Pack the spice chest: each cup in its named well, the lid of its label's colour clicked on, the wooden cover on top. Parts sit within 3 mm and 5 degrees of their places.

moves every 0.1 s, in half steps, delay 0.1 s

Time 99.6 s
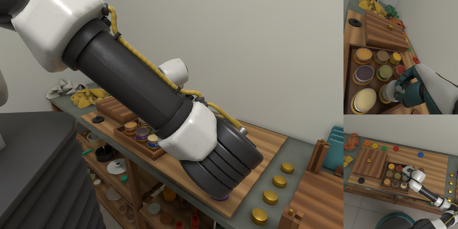C527 R494583411500600500491500600010t515534624i524559626m506558625r490542556l478542551e515546309

hold
hold
hold
R498500504
hold
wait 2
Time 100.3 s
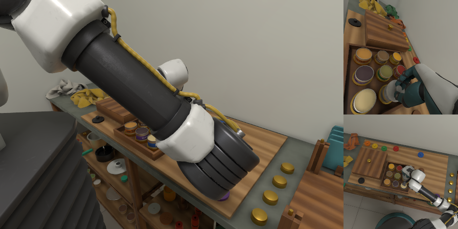C527 R494583411500600500490500600010t515534624i524559626m506558625r490542556l478542551e514546310

R498514501
R498528501
R496530500
R496524500
R498520501
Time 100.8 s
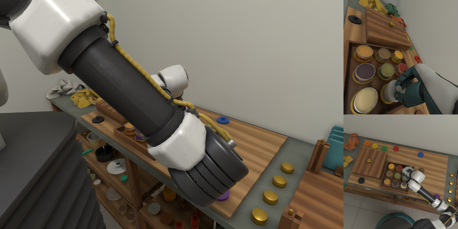C527 R494589411500600500490500600010t515534624i524559626m506558625r490542556l478542551e509551309

R498516501
R498516501
R498522501
R500530500
R500534500
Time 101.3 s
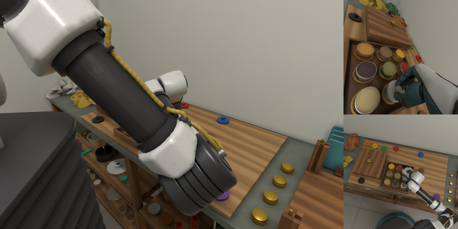C527 R493591412500600501490499600010t515533624i524558625m506557625r490542556l478542551e506553309

R499500505500500500500
hold
hold
hold
Rt501516495i499495498m500497498r500501499
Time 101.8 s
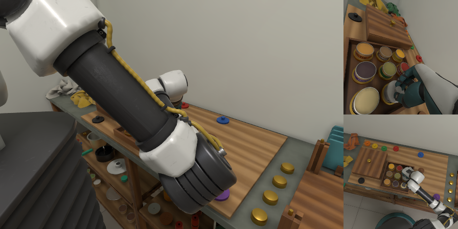C527 R494591412500600501490499599010t515532625i524558625m506556625r490542556l478542551e507553309

hold
R498500501500500500500
R500500500
R500498500498500501500
R500492500
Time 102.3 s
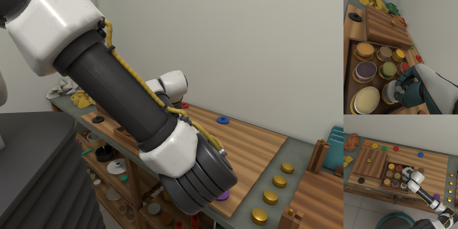C527 R494591412500600501490499600010t515533624i524559625m506558625r490543556l478542551e508552309

R498490501
Ri498492497m499494497
hold
hold
hold
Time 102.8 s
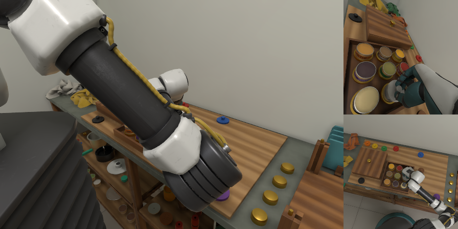C527 R494590412500600500490500600010t515534624i524559625m506558625r490543556l478542551e509551309

R498500501t501511496i499494498m500495498
R498504501t501504499i500498499m500498499
R498504501t500499500i500501500m500501500
Rt500497500i500503500m500503500
Rt500496500i500505500m500505500
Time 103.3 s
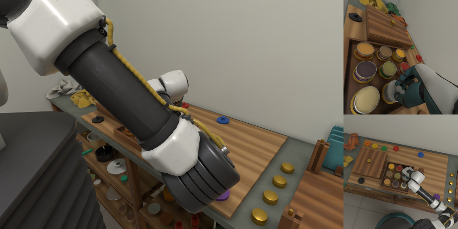C527 R494591412500600500490500600014t514532624i524561625m506559625r490543556l478542551e508552309

R498496501t500490500i500511500m500511500r500498503l500500502
R500484500500498500500i500509500r500498506l501498505
R509474499500494500500t500494500r500499504l500499503
R531480501500486500500m501502501r500501505l501498505
R551492501500478500500t501500500r500500505
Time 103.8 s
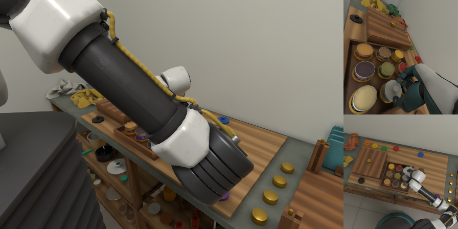C527 R497588412500600500485500599033t514522624i524571625m506570625r490541561l478540555e517543309

R569498499500472500500l501499504
R573498499500468500500
R572496500500468500500
R568496502500470500500
R568498502499472498500
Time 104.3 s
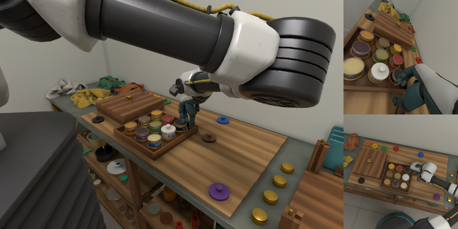C527 R516588411500600500458500591033t515523624i524571625m507570626r490541565l479539559e536508317

R567502500500472500500
R562508499500472500500
R552520498500474500500
R540530498500480500500
R522530499500486500500
